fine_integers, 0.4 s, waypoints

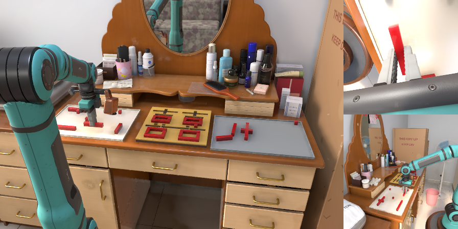R 518 79 55, 1 0 -100, 100 -5 1, 13. Camera -554 -416 696, 87 12 -48, 13 -99 -2
51772,7857,5464,22766,21562,46,1290

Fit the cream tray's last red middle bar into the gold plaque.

57627,-8571,7603,22778,21564,6,0
